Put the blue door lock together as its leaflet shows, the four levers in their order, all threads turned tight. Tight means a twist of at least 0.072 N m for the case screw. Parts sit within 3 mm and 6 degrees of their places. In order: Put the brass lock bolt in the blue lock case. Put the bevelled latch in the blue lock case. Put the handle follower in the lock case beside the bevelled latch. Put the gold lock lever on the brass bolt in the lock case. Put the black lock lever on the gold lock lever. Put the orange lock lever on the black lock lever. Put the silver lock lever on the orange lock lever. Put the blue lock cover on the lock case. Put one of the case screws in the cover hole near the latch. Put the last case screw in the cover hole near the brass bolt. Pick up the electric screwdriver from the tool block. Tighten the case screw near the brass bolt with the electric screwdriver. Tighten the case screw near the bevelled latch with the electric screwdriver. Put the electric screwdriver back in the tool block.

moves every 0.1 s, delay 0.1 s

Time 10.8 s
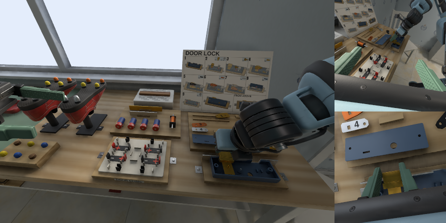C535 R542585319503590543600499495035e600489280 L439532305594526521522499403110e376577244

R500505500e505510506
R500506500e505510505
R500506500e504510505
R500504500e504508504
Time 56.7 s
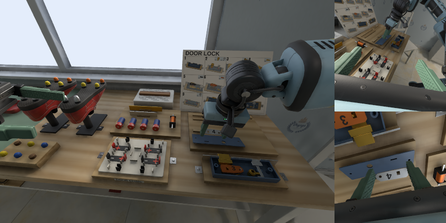C535 R534578328495597523401493508062e607508288 L439533305594526521522499403110e376577244

R518507448483500496500
R517509452482500496500
R512512467488499497500
R506514484494499498500
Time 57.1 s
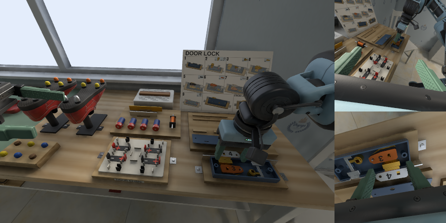C535 R542581307499600504400499509062e615511283 L439533305594526521522499403110e376577244

R502510494
hold
hold
hold
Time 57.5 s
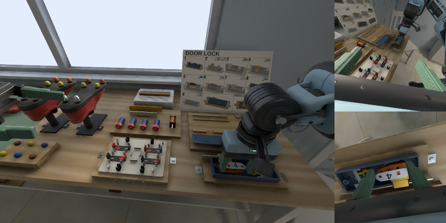C535 R543585303501600499400501508062e616512283 L439533305594526521522499403110e376577244

R500501500
R500503500501500501500
R500505500
R500505500
R500505500
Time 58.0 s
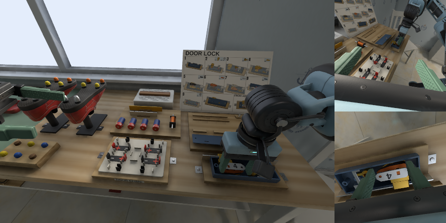C535 R543586303500600500400500508062e616513283 L439533305594526521522499403110e376577244

R500504500
R499503500
hold
hold
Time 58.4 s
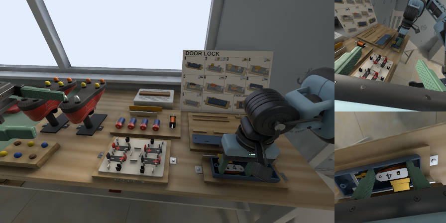C535 R543588303500600500400500508062e616513284 L439533305594526521522499403110e376577244

hold
R500500501500500501510
R500500501500500501503
R500496500
